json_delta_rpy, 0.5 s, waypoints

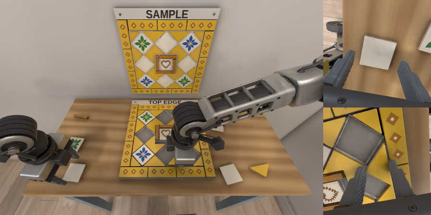R 297 -64 50, 0 0 -100, -100 2 0, 36. L 269 285 47, 0 0 -100, 99 -11 0, 68. Base. Head -1 49. Camera 118 -2 503, 66 -1 -75, -2 -100 0

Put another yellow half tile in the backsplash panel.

{"right": {"position": {"x": 0.8, "y": -0.1, "z": -14.2}, "rotation": {"roll": 0.0, "pitch": 0.0, "yaw": 0.5}, "grip": 0.24}, "left": {"position": {"x": 0.1, "y": -0.5, "z": -24.8}, "rotation": {"roll": 0.3, "pitch": 0.0, "yaw": 0.2}}, "base": {"forward": -0.1, "left": 0.0, "turn_left": 0.0}, "head": {"pan": 0.0, "tilt": -0.1}}
